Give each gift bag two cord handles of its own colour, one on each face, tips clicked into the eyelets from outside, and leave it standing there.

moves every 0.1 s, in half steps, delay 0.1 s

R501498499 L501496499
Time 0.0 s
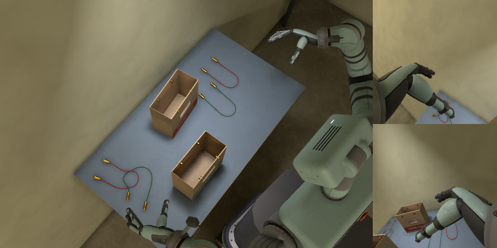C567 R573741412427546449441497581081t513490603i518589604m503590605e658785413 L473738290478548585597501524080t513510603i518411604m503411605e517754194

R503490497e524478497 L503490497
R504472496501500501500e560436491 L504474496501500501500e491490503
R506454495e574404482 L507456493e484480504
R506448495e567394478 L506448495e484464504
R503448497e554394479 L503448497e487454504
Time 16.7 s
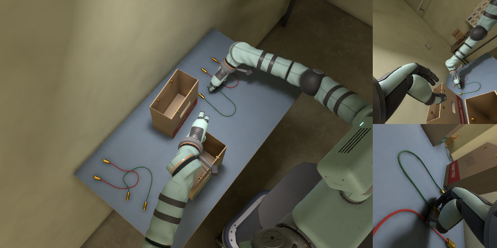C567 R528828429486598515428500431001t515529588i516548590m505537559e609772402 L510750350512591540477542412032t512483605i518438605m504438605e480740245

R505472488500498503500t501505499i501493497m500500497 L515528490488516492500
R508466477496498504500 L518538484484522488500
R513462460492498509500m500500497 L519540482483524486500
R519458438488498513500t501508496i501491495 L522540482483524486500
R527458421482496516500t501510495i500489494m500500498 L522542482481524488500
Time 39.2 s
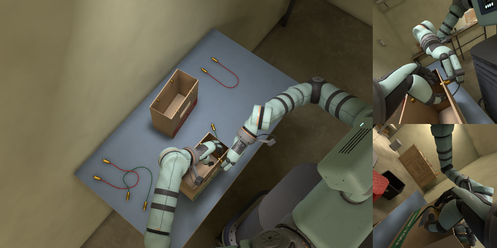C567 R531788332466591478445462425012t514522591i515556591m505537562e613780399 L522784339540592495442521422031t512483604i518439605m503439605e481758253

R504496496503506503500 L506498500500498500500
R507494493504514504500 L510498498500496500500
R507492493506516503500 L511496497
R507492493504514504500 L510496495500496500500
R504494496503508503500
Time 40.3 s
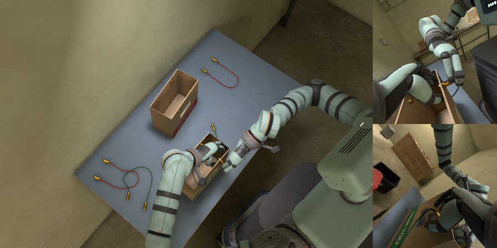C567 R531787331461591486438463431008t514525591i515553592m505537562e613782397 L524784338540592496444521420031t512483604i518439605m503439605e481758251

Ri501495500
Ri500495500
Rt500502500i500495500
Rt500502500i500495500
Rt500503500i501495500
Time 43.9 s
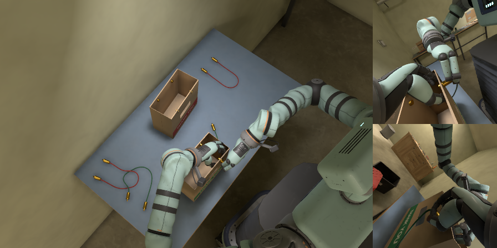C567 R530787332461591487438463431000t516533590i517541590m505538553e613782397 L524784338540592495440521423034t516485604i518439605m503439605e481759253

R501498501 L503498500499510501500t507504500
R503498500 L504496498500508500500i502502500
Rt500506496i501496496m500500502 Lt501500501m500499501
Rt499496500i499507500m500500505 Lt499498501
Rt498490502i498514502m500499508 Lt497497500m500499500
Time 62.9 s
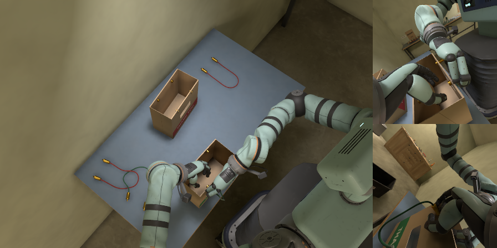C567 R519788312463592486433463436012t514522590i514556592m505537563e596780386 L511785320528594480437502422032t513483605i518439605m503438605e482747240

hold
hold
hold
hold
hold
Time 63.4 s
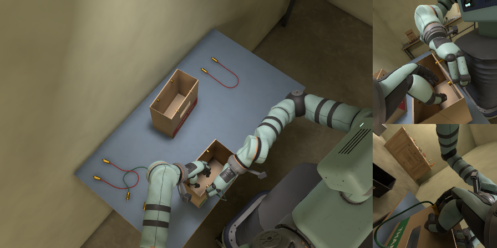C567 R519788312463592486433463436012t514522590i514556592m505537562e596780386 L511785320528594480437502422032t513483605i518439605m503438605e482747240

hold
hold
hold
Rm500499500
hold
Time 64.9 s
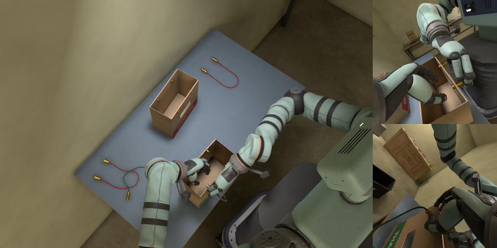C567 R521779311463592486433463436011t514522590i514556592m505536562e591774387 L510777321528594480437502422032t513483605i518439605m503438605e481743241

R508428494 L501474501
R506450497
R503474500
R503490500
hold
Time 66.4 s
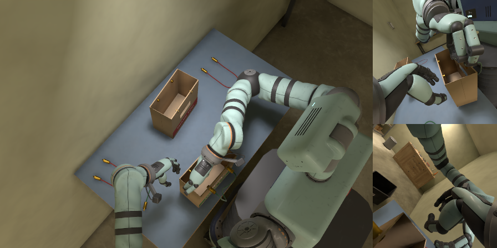C567 R501767309466592479445463425011t514522590i514556592m505536563e553765397 L487774319531594485451502413032t513483605i518439605m503438605e474741234

hold
hold
hold
hold
hold
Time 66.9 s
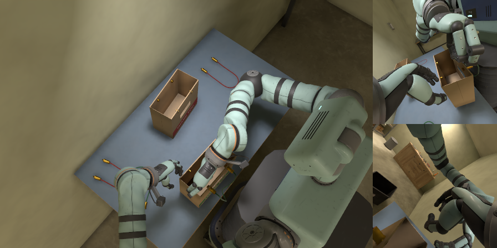C567 R503766308466592479445463425011t514522590i514556592m505536563e554766397 L489773318531594485451502413032t513483605i518439605m503438605e474742235

hold
hold
L498498507504494499500t499497500i500503501m500503500
L486504518510488497500t500492499i499503500m500502500
L476510528516482498500t500498500i500501500
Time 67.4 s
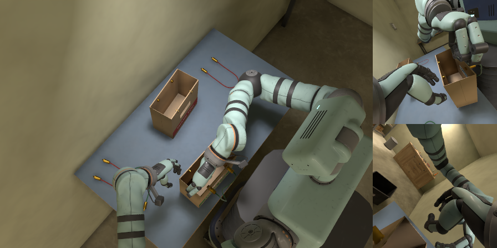C567 R503766308465592480445463425011t514522590i514556592m505536563e554765397 L487773320532594490455506411028t513481605i518441605m504440605e474743234

L470512533522476499500t500493499i499504499m500502500
L469512536523472497500t500501500i500500501
L469512536523472500500
L469512536524472502500i500499500
L471512537524472502500
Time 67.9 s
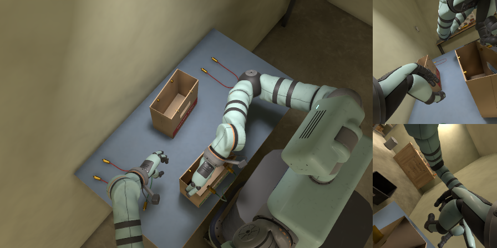C567 R503766308466592480445463425011t514522590i514556592m505536563e554765397 L478778331533593517478525406025t513479604i518441606m504442605e476751232

L472512536522472503500
R501498502 L472510536521472504500
L477506540519470505500
L485496544515466503500
L500478550506466501500
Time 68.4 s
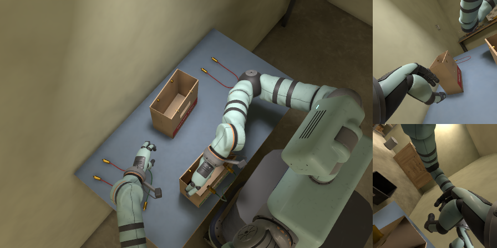C567 R503766308466592480445463425011t514522590i514556592m505536563e554766397 L470780342522588541504542409025t513479604i517442605m504442605e477757233

L517464555496466498500
L530452555491468494500
L534444552487470490500
L534444552486470488500
L534448552486468488500
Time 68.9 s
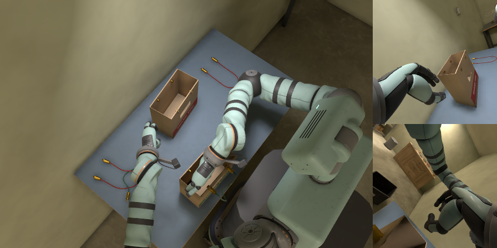C567 R503766308466592480445463425011t514522590i514556592m505536563e554765397 L476769356516591538533532411025t513479604i517442605m504442605e470747246

L537458552487468492500
L538472554485468497500
L538488554484468499500
L538502554485468504500
L538512554485468507500
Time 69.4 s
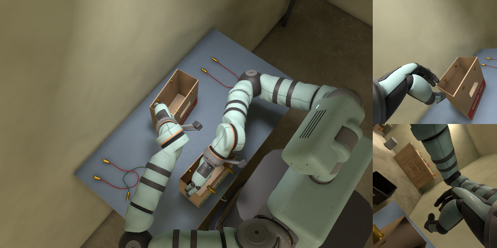C567 R503766308466592480445463425011t514522590i514556592m505536563e554765397 L485764371508595529559519421025t513479604i517442605m504442605e467740272

L538518554483468508500
L538520554480470507500
L537520555480470507500
L537520555482470506500
L534518552481472505500
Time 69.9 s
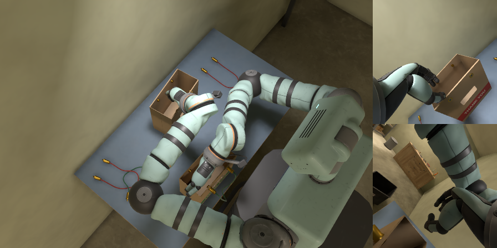C567 R503766309466592480445463425011t514522590i514556592m505536563e554765397 L495771387495599510580510441025t513479604i517442605m504442605e476733302

L526514538485480504500
L517506522491488502500
L509502508497494500500
hold
hold
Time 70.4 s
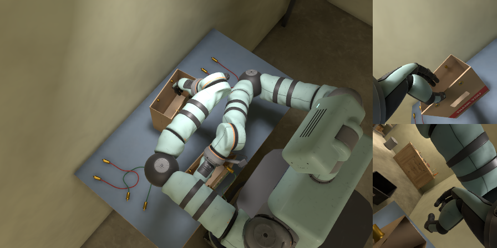C567 R503766309465592479445463425011t514522590i514556592m505536563e554765397 L498773391494600504585507447025t513479604i517442605m504442605e483730313

hold
hold
hold
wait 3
R504500512500508500500
R507502530500518500500
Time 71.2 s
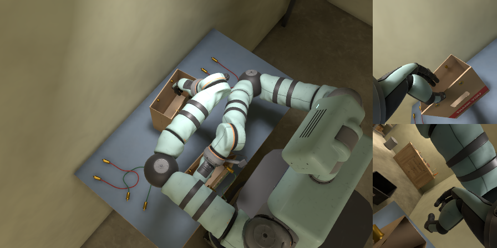C567 R503766309465592480444463426011t514522590i514556592m505536563e554766398 L498773391494600504585507447025t513479604i517442605m504442605e482730313

R512506546497526500500
R514510558497532500500
R513510563498536501500
R513510563498538501500
R512510562498538501500
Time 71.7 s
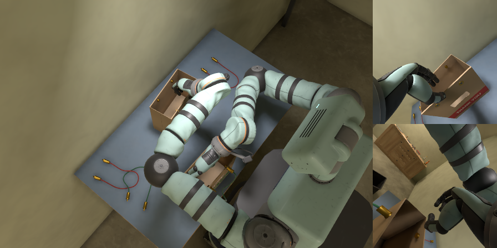C567 R505769324460591488426461445011t514522590i514556592m505536563e562770405 L498773391494600504585507447025t513479604i517442605m504442605e482730312

R512510562498538501500
R513512563500538500500
R513512563500536500500
R510510563498536501500
R510510563498538501500
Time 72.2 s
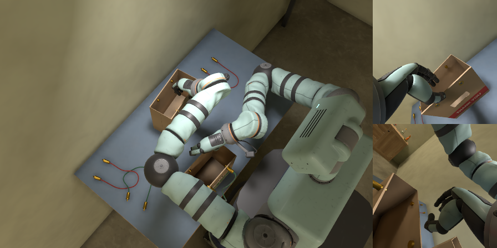C567 R508773342458591500412459475011t514522590i514556592m505536563e571776410 L498773391494600504585507447025t513479604i517442605m504442605e482730312

R512510562500538500500
R512510562501538502500
R510512563500538503500
R510512563498538501500
R512510562500538500500
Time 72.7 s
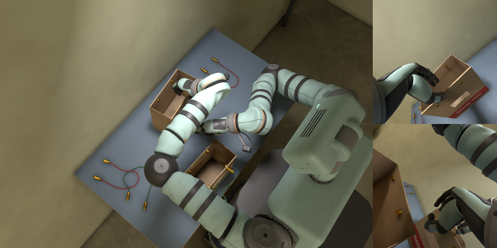C567 R511776360459590514410457508011t514522590i514556592m505536563e579782411 L498773391494600504585507447025t513479604i517442605m504442605e482730312

R514510562501538502500
R518512564501538502500
R522510566498538501500
R528510567497538500500
R532510569497536500500e538524497
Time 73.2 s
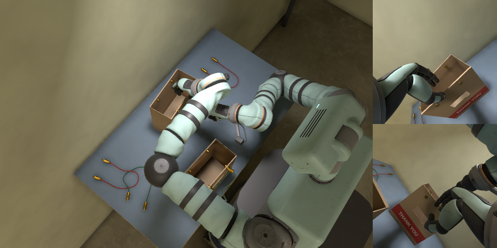C567 R516780379465590526419457539011t514522590i514556592m505536563e588791409 L498773391494600504585507447025t513479604i517442605m504442605e482730312

R534510567498536501500e537520499
R535510569498538501500e535522493
R535510569497538500500e534522489
R535510569497538500500e533518490
R534510567498538501500
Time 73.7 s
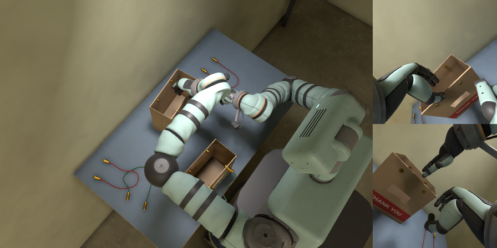C567 R525783399474591533437458566011t514522590i514556592m505536563e599797407 L498773392494600504585507447025t513479604i517442605m504442605e482730312

R532512569498538501500 L500500497t500499500i500502500m500502500
R533512570498538501500 L500514497t500497500i500501500m500501500
R532510569498538501500e520508497 L500528497t500493499i500503500m500502500
R527512565497536502500 L502536499t500499500i500499500m500500501
R519518561494536502500 L502536499t500497500i500502500m500502500
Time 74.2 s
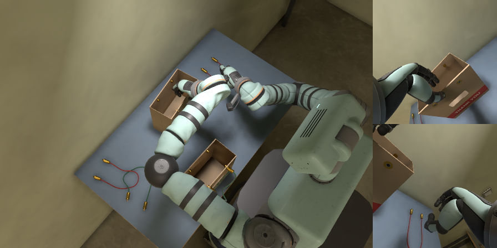C567 R535787419485591538465459585011t514522590i514556592m505536563e605800405 L498777391494600504585507447020t513476604i517443605m504443605e482734313

R510522556490536503500 L502528496t500503500i500500501m499500500
R502526549488534504500 L502518496t500500501i500502501m500503500
R495530544486534505500e479504489 L500508497t500497500i500504500m500505500
R491530542486534508500e476500491 Li500507499
R490530540486532508500e473500491 Lt500495500i500507500m500505500
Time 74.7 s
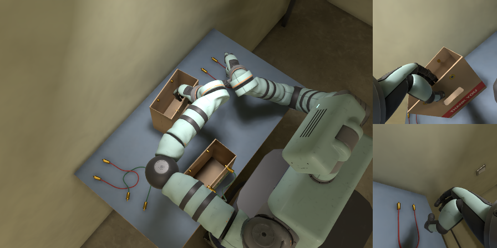C567 R536795433493595531497469595011t514522590i514556592m505536563e601802401 L498783392494600504585507447016t513475604i517446606m503447605e482737313

R492530539487532510500e474498492 Lt500496500i500505500m500505500
R492530539488532511500e475496497 Li500505500m500505500
R492530539488532511500e474492499 Lt500496500i500506500m500506500
R492530539488532511500e473490501 Lt500496500i500506500m500506500
R493528538490534513500e474488502 Lt500496500m500505500
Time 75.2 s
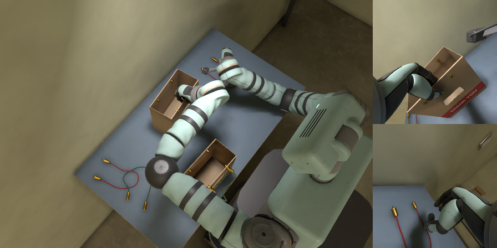C567 R534804445492598520529483594011t514522590i514556592m505536563e594801399 L498783392494600504585507447003t513470604i518454606m503454606e482737313

R493528538491534514500 Lt500498500m500502499
R492528536492532516500 Lt500496498i500504498
R494528535494532515500 Lt501491497i500506498m500502498
R494526535495530514500
R498518527497524510500 Li499506498m500503499
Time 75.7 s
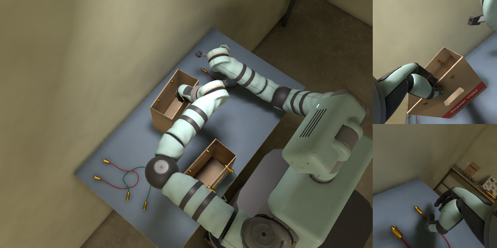C567 R531813455485598516559496581011t514522590i514556592m505536563e588798400 L498783392494600504585507447000t513468604i518457606m503456605e482737313

R499510516498514507500e483494498
R499502506501506504500
R499498498501502502500
L502496493500502500500
L506496491500504500500
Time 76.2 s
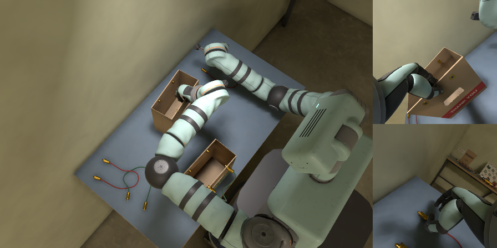C567 R531816459482597516566500575011t514522590i514556592m505536563e585797400 L498783391494600504585507447000t513468604i517457606m503456605e482737312

L509494488500506500500
L512494483500508500500
L514494479500510500500
L516494475500512500500
L518496474500512500500
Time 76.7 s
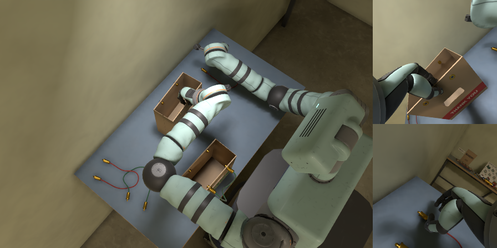C567 R531816459482597516566500575011t514522590i514556592m505536563e585797400 L501783388494600504580507441000t513468604i517457606m503457605e480737309

L518496474500514500500
L518496474500514500500
L516496475500512500500
L516498478500510500500
L514500482499508498500
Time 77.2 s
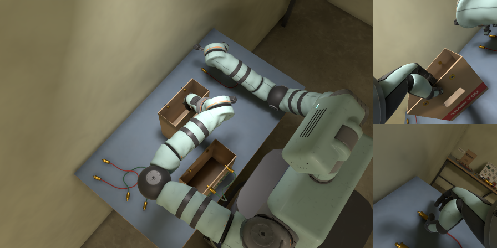C567 R531816459482597516566500575011t514522590i514556592m505536563e585797400 L506783381494600505572508431000t513468604i517457606m503457605e477737305

L510500487499506498500
L507500492500504500500t500494498i500505498
Lt500498500i500502500m500501500
Lt500501500i500499500m500499500
Lt500501500i500499500m500498500
